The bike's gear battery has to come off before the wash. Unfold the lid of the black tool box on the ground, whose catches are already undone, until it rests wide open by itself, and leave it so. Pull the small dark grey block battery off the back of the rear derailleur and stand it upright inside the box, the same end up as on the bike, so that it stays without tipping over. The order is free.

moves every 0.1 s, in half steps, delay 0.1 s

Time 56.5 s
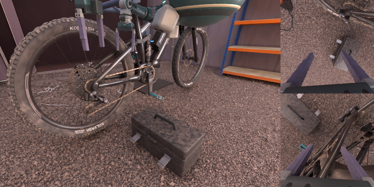C525 R480526465493600495402494517080e526477504 L461514384497600506536496593080e497457337

hold
R505512492498496500500 L498500502502494500500
R512530481494490501500 L495500506504486502500
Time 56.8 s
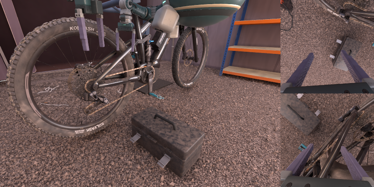C525 R480527465493600494402494517080e526477504 L461514384497600506536495593080e497457337

R524552466490482503500 L491500511506478503500
R533570455485476504500 L488502515510470505500
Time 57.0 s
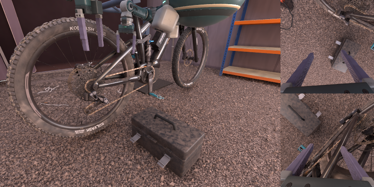C525 R482531462492599491401493512080e527478504 L461514385496600507530494595080e497457337

R542576448483474506500 L486502517512466505500
R550574443481472508500 L486502517512464503500
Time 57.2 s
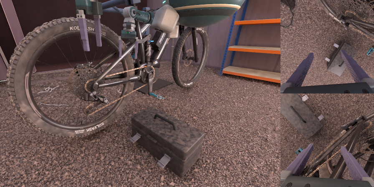C525 R486539457492599485400492503080e530481504 L459514387493599510519491598080e497458337

R556566442479472508500 L486500517512464503500
R561558440479472508500 L486500517514464503500
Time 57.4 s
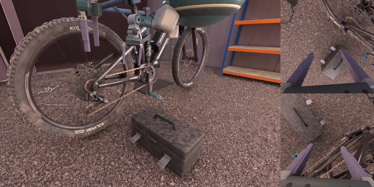C525 R491546451491597478401489494080e533484505 L458515388491599513506487599080e497458336

R567548437479474510500 L486500517514464503500
R573542435477474510500 L486500517514464501500
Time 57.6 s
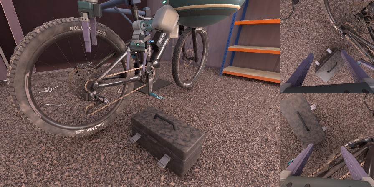C525 R498552444490595470402485485080e537487506 L456514390488598517493482598080e497459336

R577532436477474510500 L488500517514464501500
R579522436477476512492 L488502517514466501500
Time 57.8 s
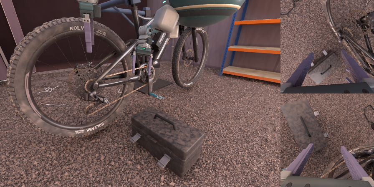C525 R506556437490591461405480477080e541489506 L455514392485597520480477595080e497460336

R581512436476476514500 L486500517516466502500
R585506437478476514479 L486500517516466500500e503500494
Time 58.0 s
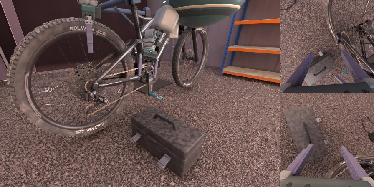C525 R514558431490587452408473471080e545491506 L453515394482596523468472591080e497461335

R587498439480476514500 L486500515516466498500
R587494441482478516467 L486500515516466498500
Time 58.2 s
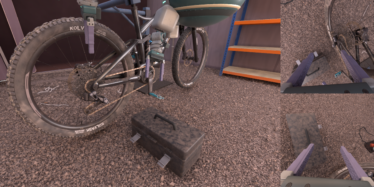C525 R523559424490583445413466465073e549492506 L452515395479594526457467584080e497461335

R582500450491476509500 L488500515516466498500
R572512461502472500500 L488500517518466498497
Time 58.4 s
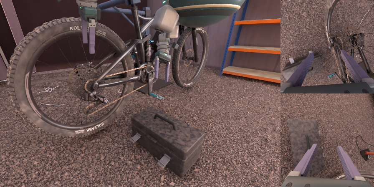C525 R532558418490579440418459460055e553494505 L451515397476593529447463576080e497461335

R549518475509470491500 L486500517518466498500
R528518487514472483500 L484498514518466498494
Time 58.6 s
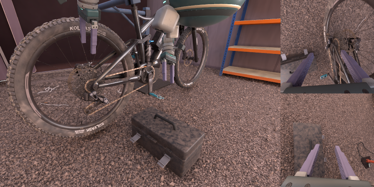C525 R539560414497580440422461451045e554498503 L450515399473591532437458566080e498462335

R513512493512476481500 L486498515519468496500
R508504497508482485500 L488500515521468494494
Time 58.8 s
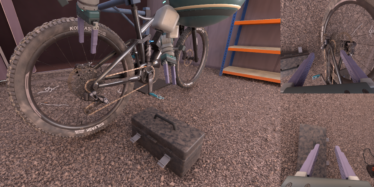C525 R542561413508583445425468442045e551501500 L448514400470589534429455555074e498463334

R504500498505488490500 L488500517521468494500
L488500515521468494495
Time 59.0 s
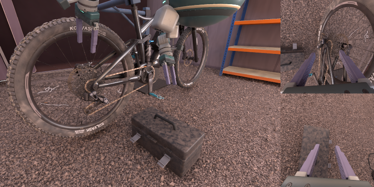C525 R542562413515584447427473437045e546502498 L447515402468587537423453543070e498465334

L488500515521468494500
L488500515521468494495
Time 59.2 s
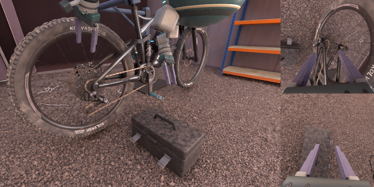C525 R542562413517584448428474436045e545502497 L445514404465585540417452530065e498466334

L488500515521470494500
L486500517523470492494
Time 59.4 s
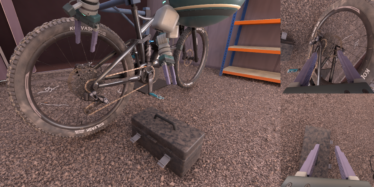C525 R542562413516584448428474436045e545502497 L444514405463583542414452517060e498467334

L486500515523470492500
L488500515521470492494
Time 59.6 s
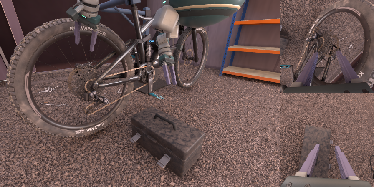C525 R542562413516584448428474436045e545502497 L443514407460580545411454503054e498469334

L488500515521470490500
L486500515523470490492
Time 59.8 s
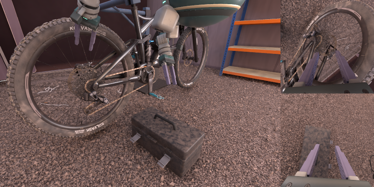C525 R542562413516584448428474436045e545502497 L442515408458578546410457490048e498470335

L486500515523470490500
L486500515523472490489e499508506
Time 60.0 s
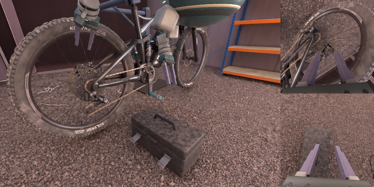C525 R542562413516584448428474436045e545502497 L440515410455576548411462476040e498472335

L486500515523472488500
L484500516523472488491
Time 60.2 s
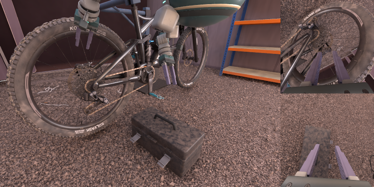C525 R542562413516584448428474436045e545502497 L439514411453573549412468464029e498473336

L482502518523472488500
L478502520522472486500
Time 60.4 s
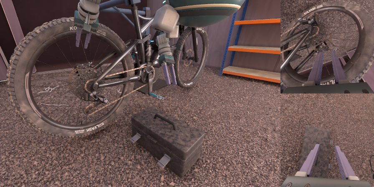C525 R542562413516584448428474436045e545502497 L437514413451571551415476453022e498474337

L476504520517474488500
L473502523513480491500
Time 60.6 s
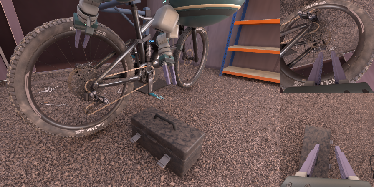C525 R542562413516584448428474436045e545502497 L435515415450570551419484443022e498475339

L480504520507488495500
hold
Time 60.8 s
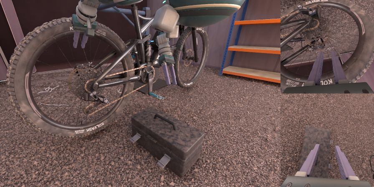C525 R542562413516584448428474436045e545502497 L432515418449569551423489437022e497476343

hold
L500500498500500500500
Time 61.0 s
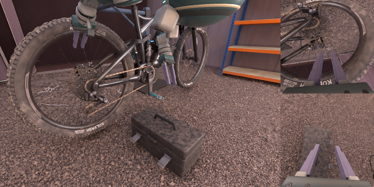C525 R542562413516584448428474436045e545502497 L431515419449570550424489436022e497476345

hold
hold
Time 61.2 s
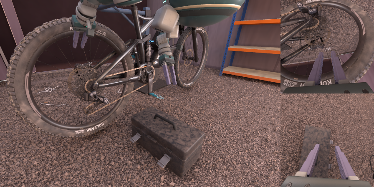C525 R542562413516584448428474436045e545502497 L431515418449570550424490436022e497476345

R500504502 L500502500
R500512500e494508501 L500510500e500510498
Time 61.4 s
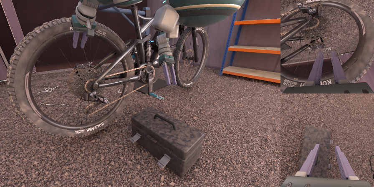C525 R542562413516584448428474436045e545502497 L431515418449570550424490436022e497476345

R502522500e494522501 L500522500e500522498
R500532500e496536502 L500534500e500534498
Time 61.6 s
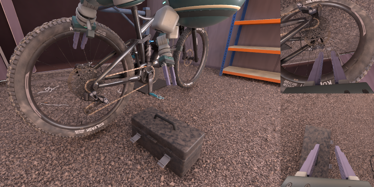C525 R542563413516584448428474436045e545502497 L431517418449569550424490436022e497477345

R500542500e500544500 L500544500e500542500
R500552500e502548498 L500552500e502550500
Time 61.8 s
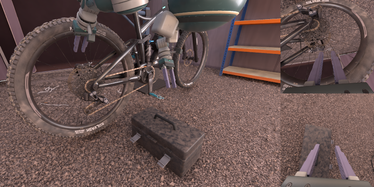C525 R542567413516584448428474436045e544506497 L431521418449569550424490436022e497480345

R500558498e502548496 L500556500e502552500
R500552500e500546498 L500552500e502548500
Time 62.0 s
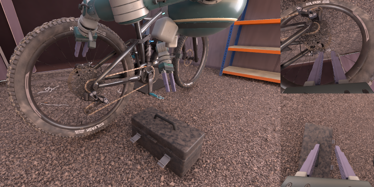C525 R542573413516584448428474436045e544511497 L431527418449569550424490436022e497486345

R500544500e500544500 L500546500e500544498
R500542502e500544500 L500542500e500542498
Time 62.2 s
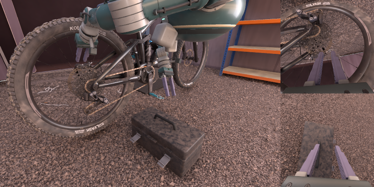C525 R542578413516584448428474436045e545516497 L431532418449570550424490436022e497491345

R500544500e500544500 L500544500e500544498
R500544500e500542500 L500544500e500544500
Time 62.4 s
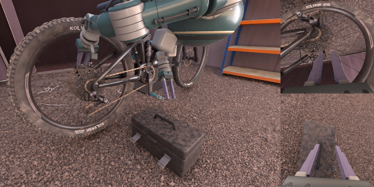C525 R542583413516584448428474436045e545521497 L431537418449569550424490436022e497495345

R500542500e500542500 L500542500e500542500
R500542500e500542500 L500540500e500542500
